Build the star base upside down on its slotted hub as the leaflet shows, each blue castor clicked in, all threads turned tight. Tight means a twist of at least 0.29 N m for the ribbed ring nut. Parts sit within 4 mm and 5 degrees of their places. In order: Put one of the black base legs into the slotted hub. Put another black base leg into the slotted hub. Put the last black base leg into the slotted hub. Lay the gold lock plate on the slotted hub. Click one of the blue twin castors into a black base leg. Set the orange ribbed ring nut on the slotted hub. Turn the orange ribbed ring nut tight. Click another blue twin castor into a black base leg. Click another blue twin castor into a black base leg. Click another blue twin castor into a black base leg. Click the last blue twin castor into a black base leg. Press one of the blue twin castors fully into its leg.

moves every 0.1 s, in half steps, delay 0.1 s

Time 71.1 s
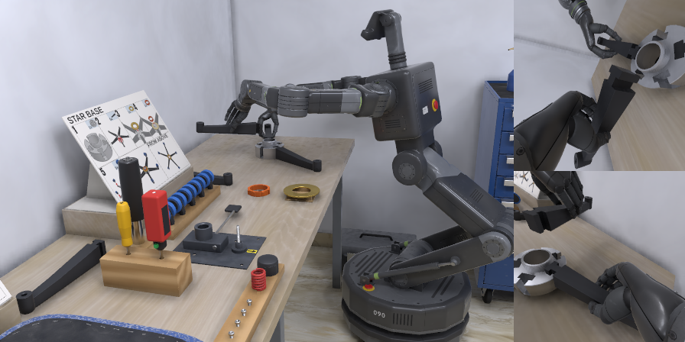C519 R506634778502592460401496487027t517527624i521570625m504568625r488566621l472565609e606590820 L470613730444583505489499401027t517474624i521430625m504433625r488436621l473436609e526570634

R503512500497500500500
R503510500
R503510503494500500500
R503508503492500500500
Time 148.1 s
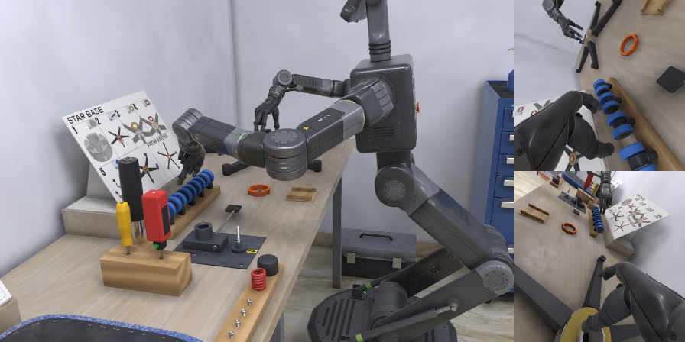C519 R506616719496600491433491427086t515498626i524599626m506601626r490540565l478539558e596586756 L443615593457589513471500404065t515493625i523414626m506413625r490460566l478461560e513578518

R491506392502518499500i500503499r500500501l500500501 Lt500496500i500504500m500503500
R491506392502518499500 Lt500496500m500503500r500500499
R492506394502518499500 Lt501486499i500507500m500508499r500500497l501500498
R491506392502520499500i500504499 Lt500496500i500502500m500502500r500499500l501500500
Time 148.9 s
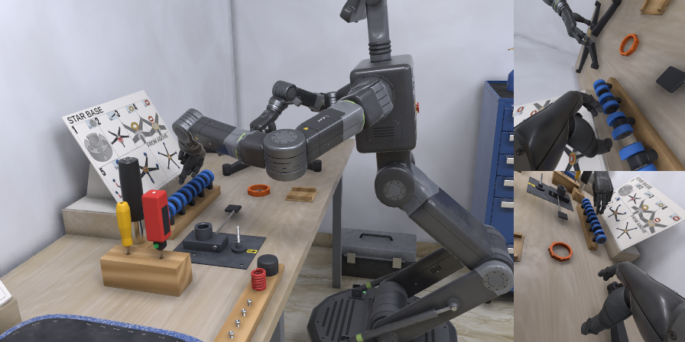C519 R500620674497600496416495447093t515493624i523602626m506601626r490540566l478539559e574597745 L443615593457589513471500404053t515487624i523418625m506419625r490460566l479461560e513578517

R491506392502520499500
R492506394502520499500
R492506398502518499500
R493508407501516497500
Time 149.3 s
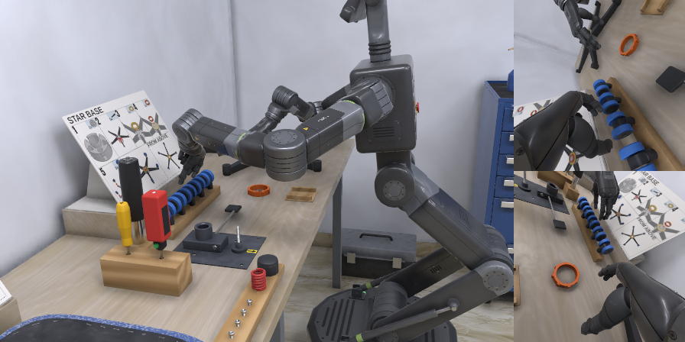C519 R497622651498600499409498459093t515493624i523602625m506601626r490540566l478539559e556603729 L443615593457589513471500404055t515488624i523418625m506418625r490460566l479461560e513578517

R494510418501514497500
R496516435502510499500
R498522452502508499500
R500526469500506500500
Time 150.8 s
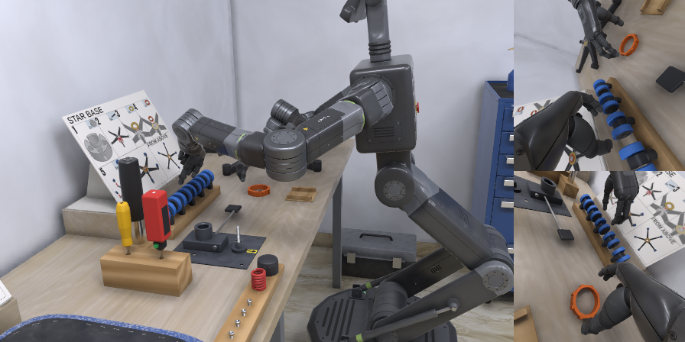C519 R495630632500600500405500470093t515493624i523602625m506601626r490540566l478539559e546609709 L443615593457589513471500404055t515488624i523418625m506418625r490460566l479461560e513578517

hold
L503498501
hold
R503510501e501496502 L503510501500502500500
R503528501 L503526501
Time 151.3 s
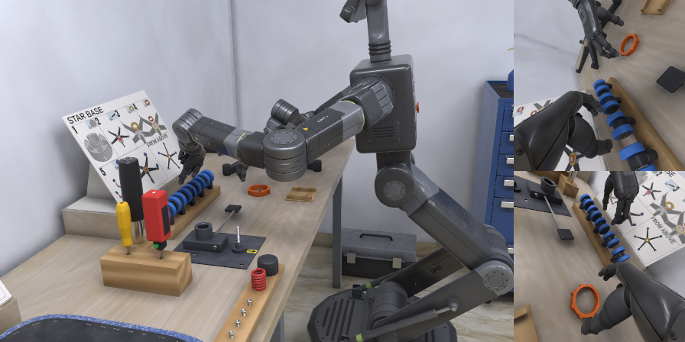C519 R495630632500600500405500470093t515493624i523602625m506601626r490540566l478539559e546609709 L443615594457589513471500404055t515488624i523418625m506418625r490460566l479461560e513578518

R501540502502500499500 L504536503
R503542501 L504538503
R503534501 L503530501
R503524501 L503522501
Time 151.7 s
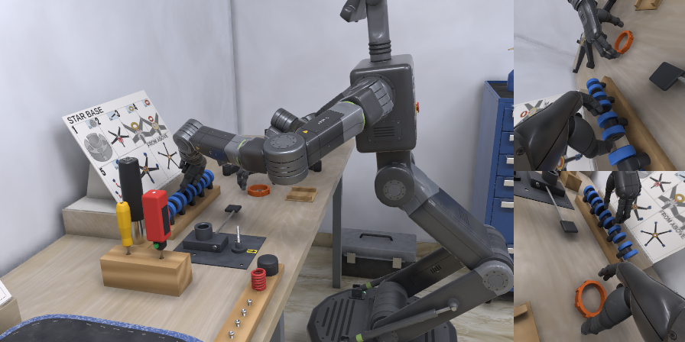C519 R495638632501600501405501470093t515493624i523602625m506601626r490540566l478539559e548611709 L443623594457589514470500405055t515488624i523418625m506418625r490460566l479461560e513580518

R503514501 L503512501
hold
Lm501497501
hold
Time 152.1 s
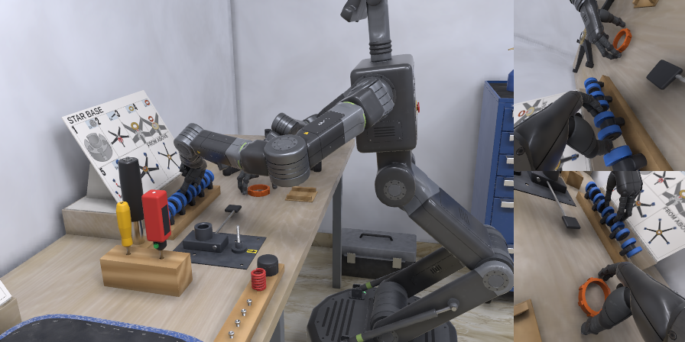C519 R495641632500600501405501470093t515493624i523602625m506601626r490540566l478539559e550613710 L443624594457589514470501405054t515488624i523418625m505420624r490460566l479461560e514582518

Lt500498500m501498501
Lt500494500i500505500m501503501
Lm501504501
Lt500495500i500505500m501504501
Lt500501500i500505500m501499500
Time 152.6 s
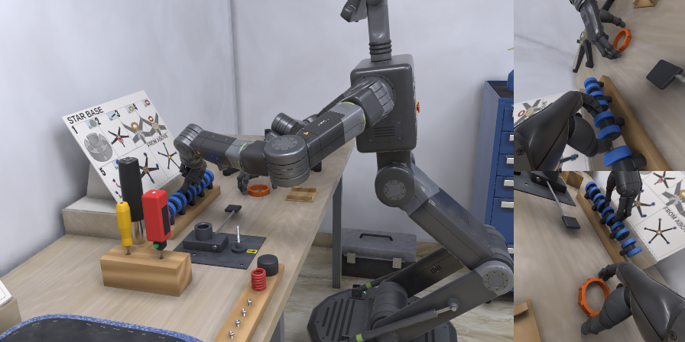C519 R495641632501600501405501470093t515493624i523602625m506601626r490540566l478539559e550613710 L443625594457589515470501405046t515484624i523422626m505423625r490460566l479461560e514582518

Li500505500m501499500
Lt500499500i501500500m501500500
Lt501483498i500506499m501507499r500500498l500500499
Lt502468492i499512497m500513496r500500497l500500497
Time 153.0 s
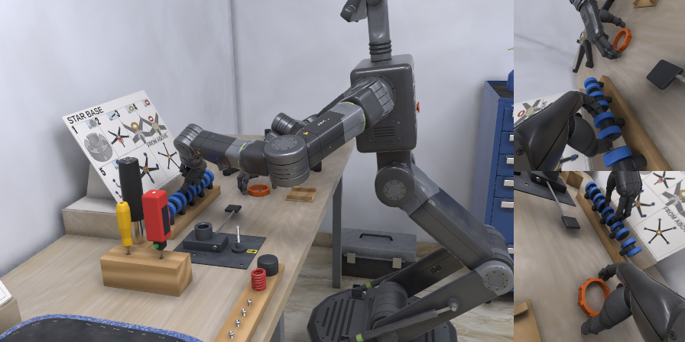C519 R495641632500600501405501470093t515493624i523602625m506601626r490540566l478539559e550613710 L443625594457589515470501405046t515485625i524425626m505424625r490460566l479461560e514582518

Lt503461487i498519495m500518494
Lr500500497l501500497
Lt504463487i498520495m500520494r500500497l501499498
Ll501499498
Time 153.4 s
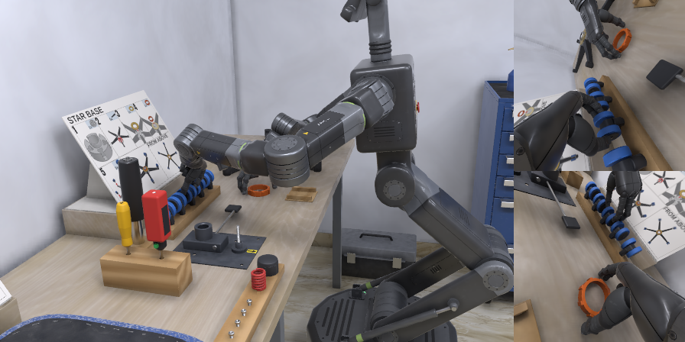C519 R495641632500600501405501470093t515493624i523602625m506601626r490540566l478539559e550613710 L443625594457589515470501405041t515481624i524425625m505425625r490460562l479461556e514582518

Lt504463487r500500497l500500498
hold
Rt500501500i500499500 Lr500500497l500500498
Rt500506500i500494500m500496499
hold
Rt499506500i500494500m500495500 Lr499499499l500499498
Rt499506500i500494500m500494500
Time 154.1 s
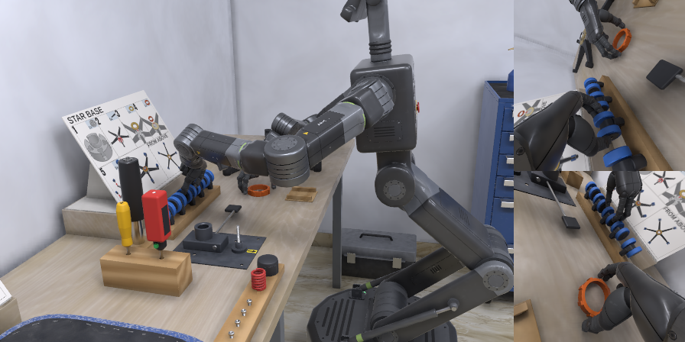C519 R495641632500600501405501470084t516498624i523596625m506598625r490540566l478539559e550613710 L443625594457589515470501405041t515481624i524425625m505425625r491460558l479460553e514582518

Rt500506500i500494500m500494500
Rt500506500i500494500m501495500 Lr500498499l500499499
Rt500501500i500499500m501495500
Rm500495500
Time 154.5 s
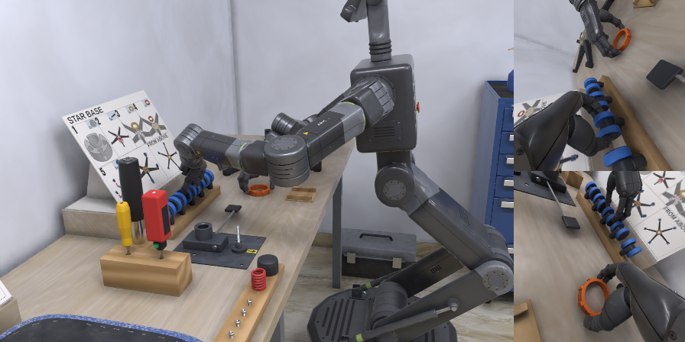C519 R495641632500600501405501470074t515502624i524592625m506591625r490540566l478539559e550613710 L443625594457589515470501405041t515481624i524425625m505425625r490459557l478459551e514582518

Rm500495500
Rt500503500i500498500m500500501
Rt500510501i500494501m500498500r500500499l501500499
Rt501517501i500491501m500494500r500500497l501500497
Rt501521500i499489501m500491499
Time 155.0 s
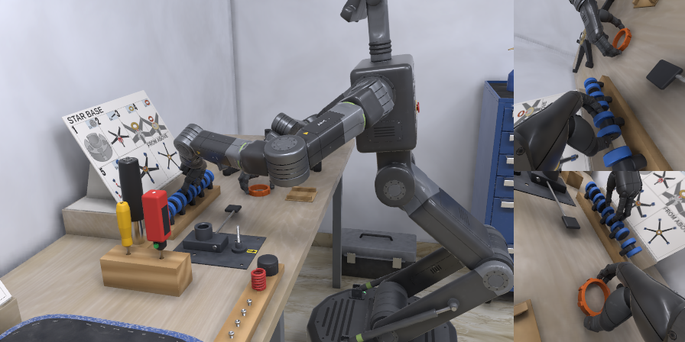C519 R495641632500600501405501470072t515503624i524591625m506588625r490540566l479539559e550613710 L443625594457589515470501405041t515481624i524425625m505425625r490458556l478458551e514582518

Rt501519499r500500497
Rr500500497l501501498
Rl501501498
Rr500500497l500501498
hold
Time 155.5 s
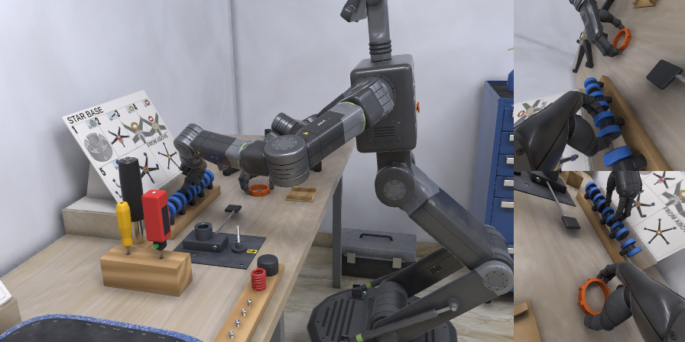C519 R495641632500600501405501470070t515504624i524591626m506588625r490540561l479540555e550613710 L443625594457589515470501405041t515481624i524425625m505425625r490458556l478458551e514582518

Rr500501497l500500498
R501482502 L503490501
R501458502r500501497l500501498 L504470503
R502440512499494503500 L508442503
R507434530499482503500 L515420499t503470492i498516497m500515496r500499499
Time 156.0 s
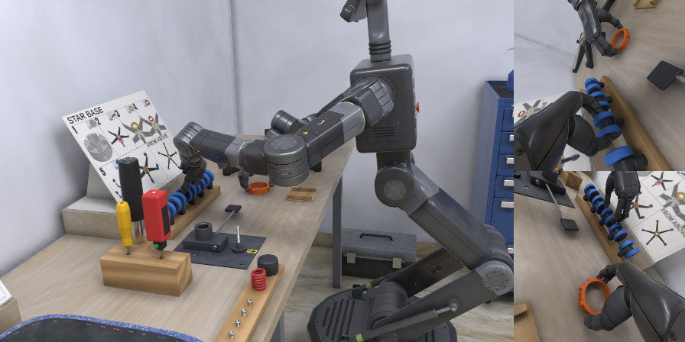C519 R495637632500600501405501470070t515504624i524591626m506588625r490541558l479540553e548611709 L443623594457589514470500405041t515481624i524425625m506425625r490458556l478458551e514581518

R509446552500472500500r500501499l500501499 L541434492500498500500t502473493i498515497m500514496e519468472
R508468563500466500500 L571470486500496500500t503469491i498517496m500516495e548468448
R506482569500462500500 L588498479500494500500t503466489i498519495m500518494e561476444
R507486571500460500500 L584506479500494500500t503462487i498521495m500519494e563476447
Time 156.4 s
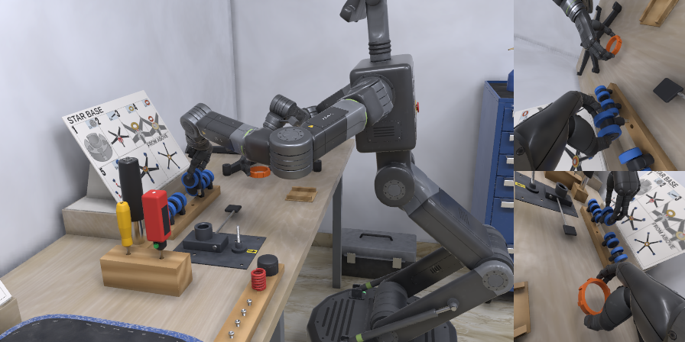C519 R496627641499600500412500453070t515504624i524591626m506588625r490542556l478542551e550605720 L451611592457589513471500404041t516481624i523425625m506425625r490457556l478458551e518575512

R507486571500462500500 L570504484500494500500e551478463
R506488573499462498500 L559504488e543482471
R505488571499462498500 L545502490500498500500e534482478
R507488571500460500500 L535502493
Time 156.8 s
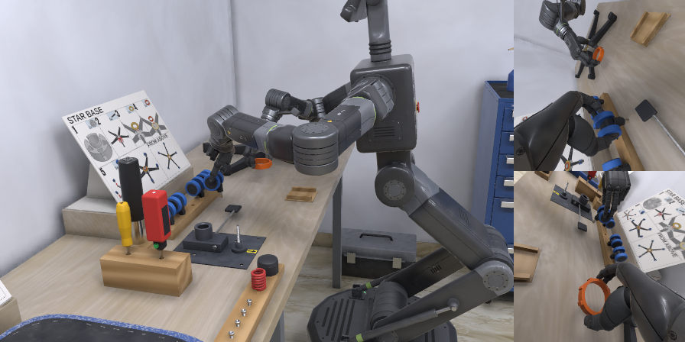C519 R498624656499600500429500430070t515504624i524591626m506588625r490542556l478542551e558599734 L466612588456589511475500403041t516481624i524425625m506426625r490457556l478458551e529570502

R507486571500460500500 L521500496499498498500
R508488572500460500500 L511498499
R508488572500460500500
R508488572502460499500
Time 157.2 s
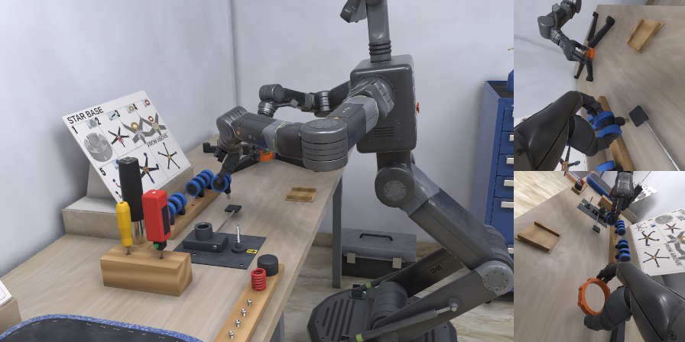C519 R499622671499600500452500412070t515504624i524591626m506588625r490542556l478542551e565594742 L470613586456589510477500403041t516481624i524426625m506426625r490457556l478458551e533568500

R507488571502460499500
R507488571500462500500
R507488571500462500500
R509488570500460500500
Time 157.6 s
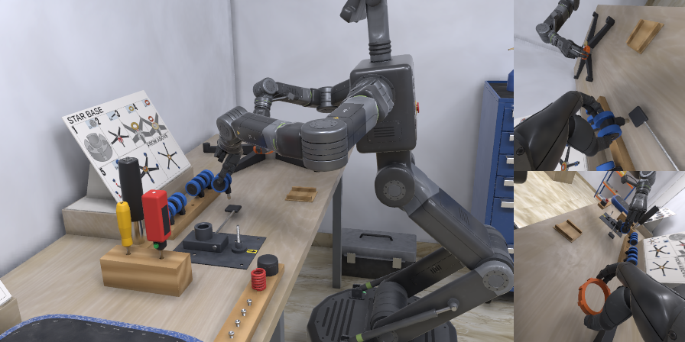C519 R501620686499600500479500402070t515504624i524591626m506588625r490542556l478542551e568591746 L471613586456589510476500403041t516481624i524426625m506426625r490457556l478458551e533568500

R509486570502460499500
R507486571502462499500
R507488571503460501500
R509488570501460502500e489476501
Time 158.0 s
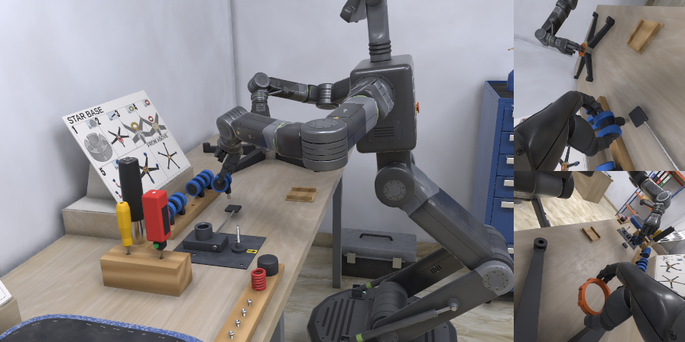C519 R502617700499600500507500400070t515504624i524591626m506588625r490542556l478542551e568588747 L471613586456589510476500403041t516481624i524426625m506426625r490457556l478458551e533568500

R509488570500460500500e488472502
R507488571502462499500e486464503
R507488571502462499500t499518500r499501499e485456506
R507486571502460499500e487450505
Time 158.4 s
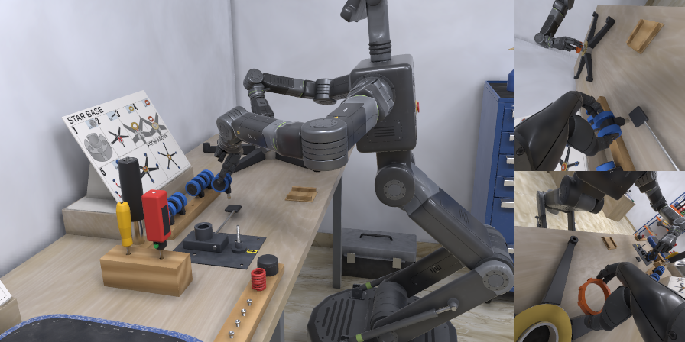C519 R504615715499600500535500406070t515504624i524591626m506588625r490542556l478542551e566582747 L471613586456589510476500403041t516481624i524426625m506426625r490457556l478458551e533568500

R508488568502462499500e486452503
R507488566503462501500e485448501 L502496499501500502500
R507494562501464502500e489444501
R506500555500468500500t502519500e487446497
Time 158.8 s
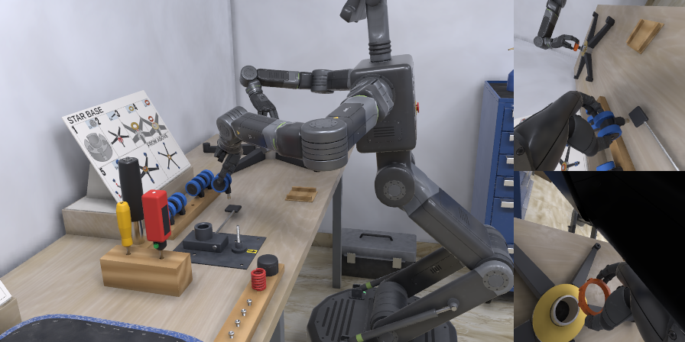C519 R506613730499600500560501420070t514504624i524590626m506588625r489543556l478542551e563571748 L470613586456589510476500403041t516481624i524426625m506426625r490457556l478458551e533568500

R506516542502476499500e491464496
R503534523503486501500e491486496
R503540510e496500497
R502534504e496508497
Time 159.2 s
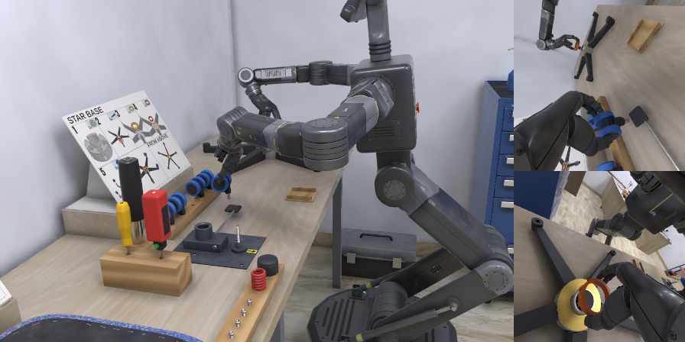C519 R507617739499600500573501432070t515504625i524591626m506588625r489543556l478542551e561564748 L470613586456589511476500403041t516481624i524426625m506426625r490457556l478458551e533568500

R502520499500500500500e496508497 L503498501
R502508499
hold
hold
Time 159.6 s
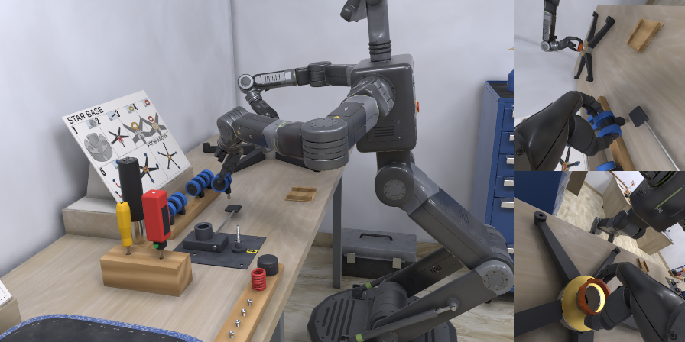C519 R507622739499600500574501433070t515504625i524591626m506588625r489543556l478542551e561565747 L470613586456589511476500403041t516481624i524426625m506426625r490457556l478458551e533568500

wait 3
R502498499 L502498499
L501498497
R501498497
hold
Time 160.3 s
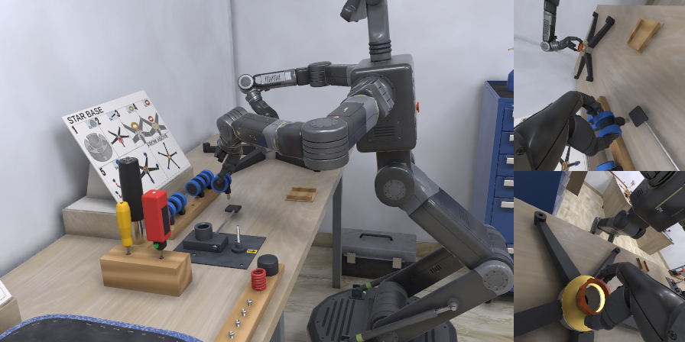C519 R507622739499600500574501432070t515504625i524591626m506588625r489543556l478542551e561565747 L470613586456589511476500403041t516481624i524426625m506426625r490457556l478458551e533568500

R502498499
hold
R503500501
R503502501499500498500
R501504502
R500506500
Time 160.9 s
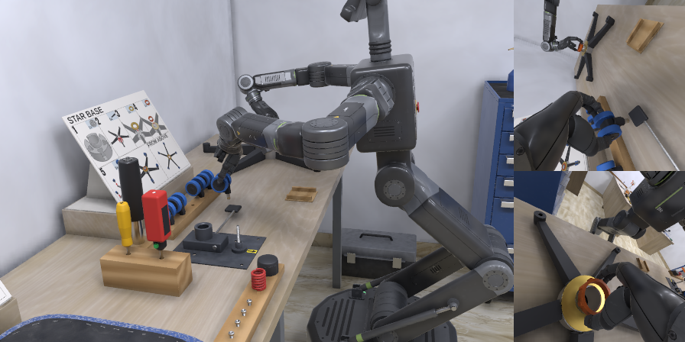C519 R507622739499600500574501432070t515504625i524591626m506588625r489543556l478542551e561565747 L470613586456589511476500403041t516481624i524426625m506426625r490457556l478458551e533568500

R502506499
R503506501
R503504501
R503504501
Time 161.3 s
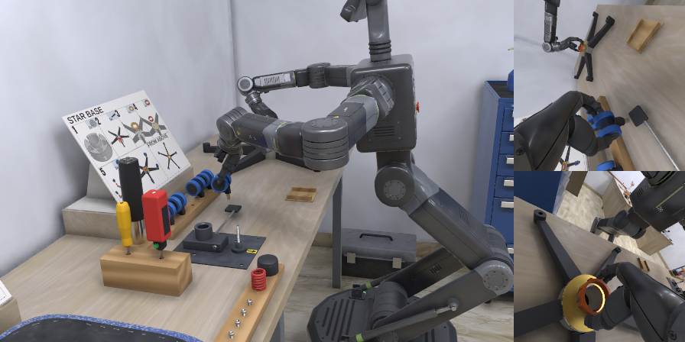C519 R507624739500600500574500433070t515504625i524591626m506588625r489543556l478542551e560566747 L470613586456589511476500403041t516481624i524426625m506426625r490457556l478458551e533568500

R502504499
R500506500
R500504500
R503504501
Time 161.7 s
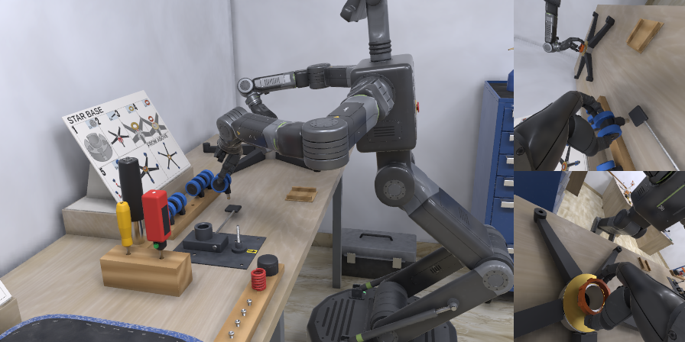C519 R507625739500600500574500432070t515504625i524591626m506588625r489543556l478542551e560567747 L470613586456589511476500403041t516481624i524426625m506426625r490457556l478458551e533568500

hold
Ri497490500m501491499
hold
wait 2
R502500499500506500500t501520499i499489500
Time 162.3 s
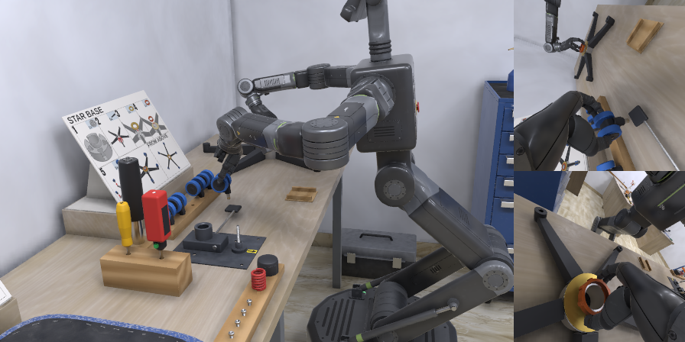C519 R507626739500600500574500433070t515504625i523591625m507588625r489543556l478542551e560567747 L470613586456589511476500403041t516481624i524426625m506426625r490457556l478458551e533568500

R502500499500528500500t501522499i499488500m501491499
R503502501500554500500
R503502501500578500500
R503502501500592500500 Lt502462487i498520495
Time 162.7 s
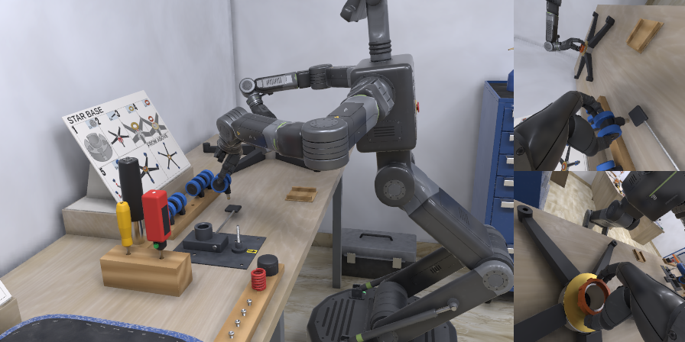C519 R507626739500600500559501420070t515504625i524590625m507588625r489543556l478542551e563568749 L470613586456589511476500403041t516481624i524426625m506426625r490457556l478458551e533568500

R503502501498598501500
R503500501498598501500
R503500501500598500500
R500502500501600502500
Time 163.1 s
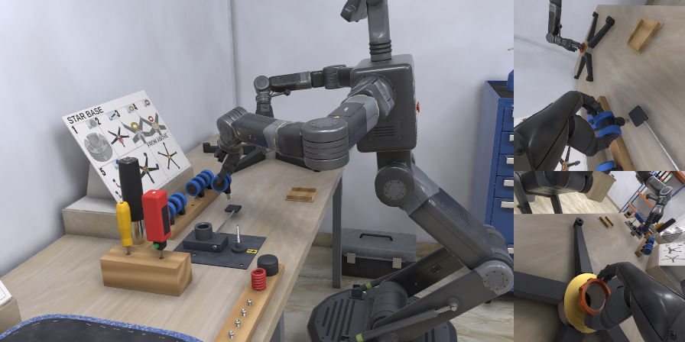C519 R507626739500600501496501400070t514504625i524590625m507588625r489543556l478542551e579570756 L470613586456589511476500403041t515481624i524426625m506425625r490457556l478458551e533568500

R500502500499598503500
R503500501499600503500
R503502501500600500500
R501502502500598500500
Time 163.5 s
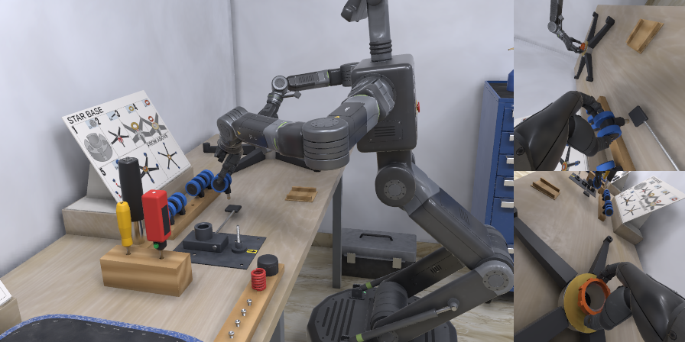C519 R507626739500600501431501428070t515504625i524590625m507588625r489543556l478542551e597568760 L471613586456589511476500403041t515481624i524426625m506425625r490457556l478458551e533568500

R501502502501598502500
R503504501502596504500
R502502499501600502500
R500502500498602501500
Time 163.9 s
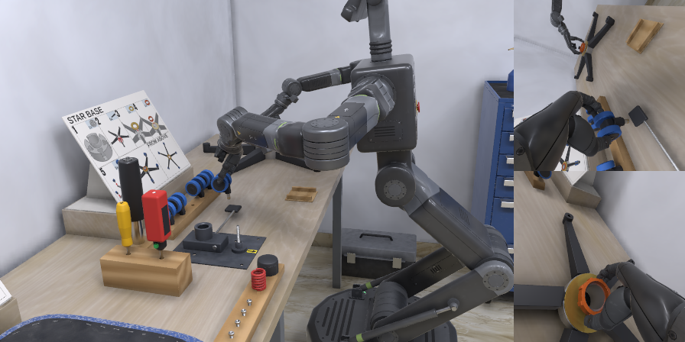C519 R507626739501600501401501488070t515504625i524591625m507588625r489543556l478542551e606566760 L471613586456589511476500403041t515481624i524426625m506425625r490457556l478458551e533568500

R498502501498600501500
R500502500501600502500
R499502503503600501500
R499502503502600499500
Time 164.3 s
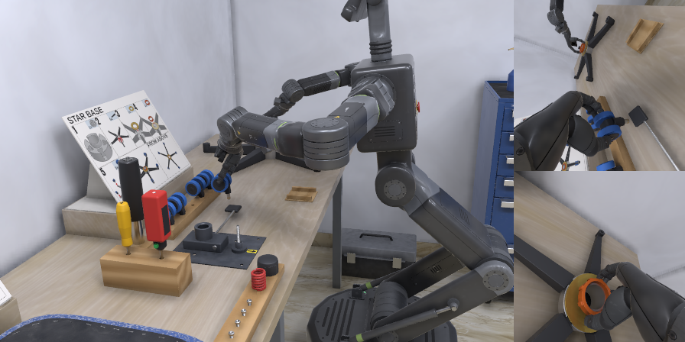C519 R507626739500600500418500558070t514504625i524591625m507588625r489543556l478542551e598569760 L471613586456589511476500403041t515481624i524426625m506425625r490457556l478458551e533568500

R499502503500600500500
R501502502502594499500
R501502502502582499500t503522499m499490499
R501502502502562499500 L501498502
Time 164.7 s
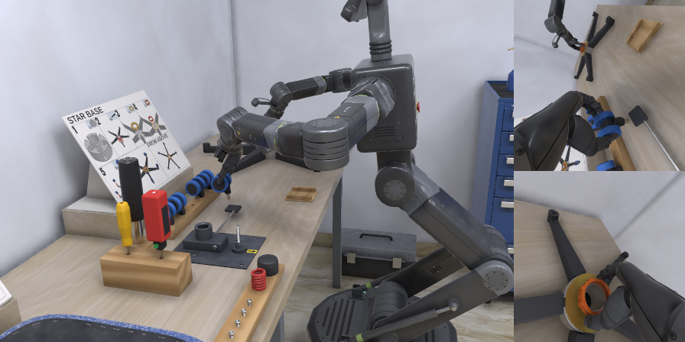C519 R507627739500600500474500597070t514504625i524590625m507588625r489543556l478542551e581574756 L470613586456589511476500403041t515481624i524426625m506425625r490457556l478458551e533568500

R501502502502532499500
hold
hold
R501498502500500500500
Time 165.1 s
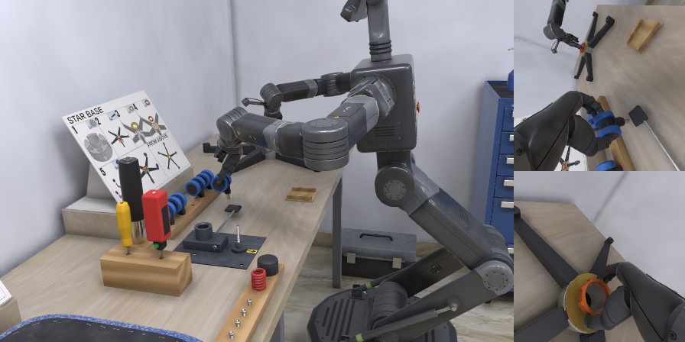C519 R507627739500600500502500600070t515504625i523590625m506587625r489543556l478542551e574577753 L470613586456589511476500403041t515481624i524426625m506425625r490457556l478458551e533568500

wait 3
R503498501500500500500 Lt504462487
hold
hold
Rt500522499m501491499
hold
Rt500512500i499494500m501495499
Rt500501500i500499500m500499500
Rt500499500i500501500m500501500
R500498500t500499500i500501500m500502500
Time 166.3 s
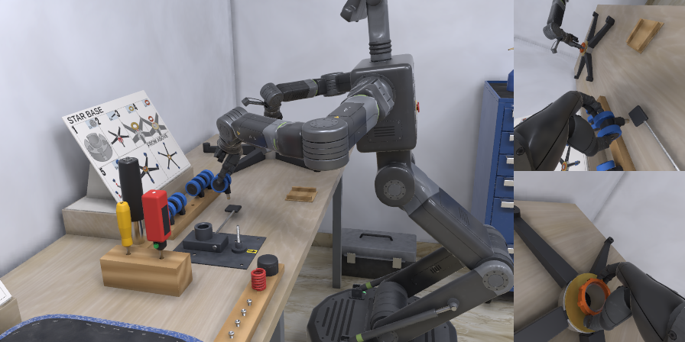C519 R507627739500600500502500600073t516502624i524591625m506588625r489543556l478542551e575577753 L470613586456589511476500403041t515481624i524426625m506425625r490457556l478458551e533568500

Rt500499500i500502500m500502500
Rt500498500i500503500m500503500
Rt500494500i500506500m500509500r500499502l500499501
Rt500495500i500504500r500498506l501498505
Rt500498500m500505500r500499504l500499503
Rr501498504l501498505
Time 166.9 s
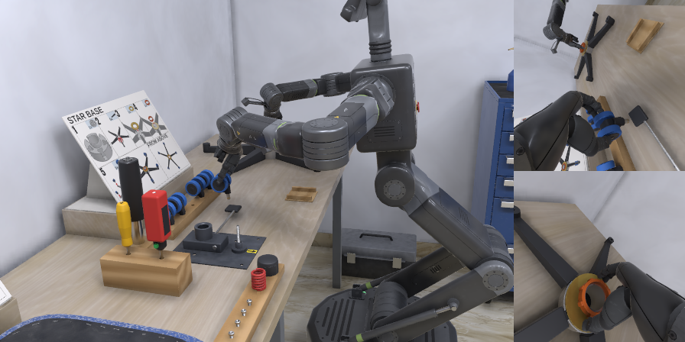C519 R506626739500600500502500600085t515496624i524597625m506597626r490541558l478541552e574577753 L470613586456589511476500403041t515481624i524426625m506425625r490457556l478458551e533568500

R503500501500490500500r500499505l500500503
R503502501500468500500
R504502503500440500500l500500502
R504500503500416500500r500500502
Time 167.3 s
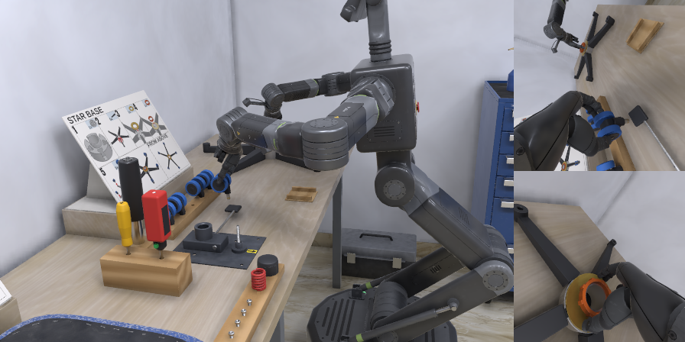C519 R506627739500600500491500600085t515497624i524597625m506598626r490540564l478540557e577576754 L470613586456589511476500403041t515481624i524426625m506425625r490457556l478458551e533568500

R503498501500404500500
R503496501500398500500l501500501e590468526
R503496501499398503500
R502496499499400503500
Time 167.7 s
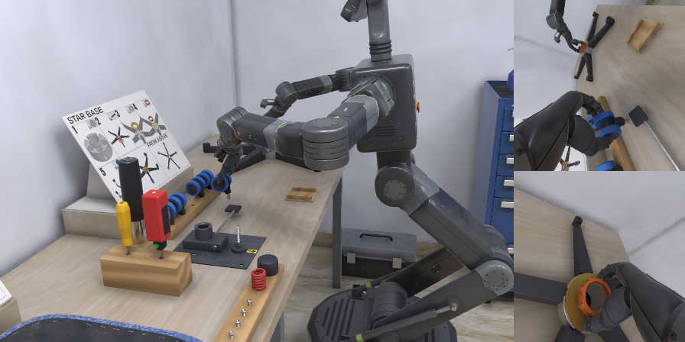C519 R507627739501600501432501573085t515497624i524597625m506598626r490540566l478540559e593572759 L470613586456589511476500403041t515481624i524426625m506425625r490457556l478458551e533568500

R502498499498406501500l500499501
R501498502498412501500
R499496503499420503500
R499496503499424503500
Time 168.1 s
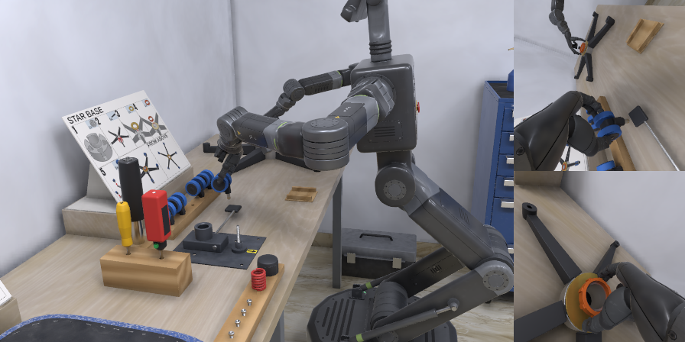C519 R507627739501600501401501513085t515497624i524597625m506598626r490540566l478539560e605568760 L471613586456589511476500403041t515481624i524426625m506425625r490457556l478458551e533568500

R498496501498426501500
R500498500498424501500
R500498500500418500500
R500498500500414500500e450510494
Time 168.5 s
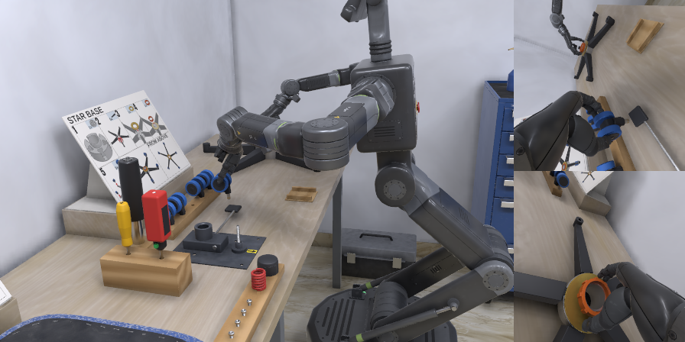C519 R507627739500600501409500459085t515497624i524597625m506598626r490540566l478539560e604568760 L470613586456589511476500403041t515481624i524426625m506425625r490457556l478458551e533568500

R499498498500406500500
R500496500500402500500
R502498499500398500500
R502498499500396500500e405508473 Lt505462487m499519493
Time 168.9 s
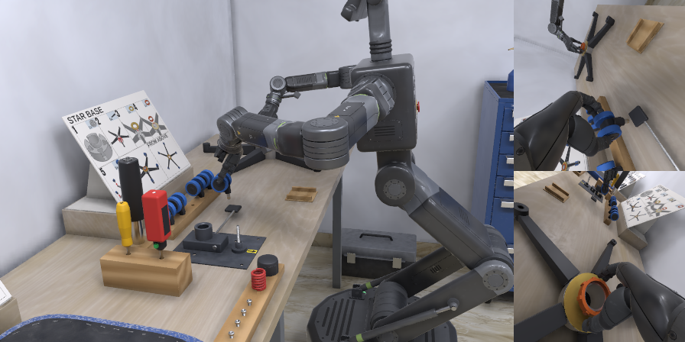C519 R507627739500600501453501412085t515497624i524597625m506598626r490540566l478539560e591571759 L470613586456589510476500403041t515481624i524426625m506425625r490457556l478458551e533567500

R502498499502408499500
R500498500502424499500
R502498499501450497500
hold
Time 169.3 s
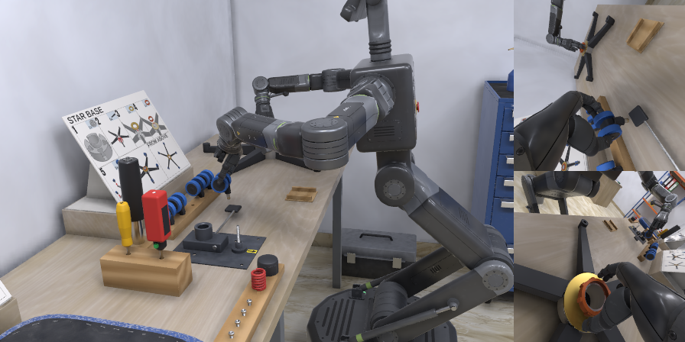C519 R506627739499600500518500402085t515497624i524597625m506598626r490540566l478539560e574573753 L470613586456589511476500403041t517481624i523425625m505426625r490457556l478458551e533568500

R503498501502496499500
hold
Ri500499500
Rt500505500i500495500m500495500 Lt502462487m500518494
Ri500495500
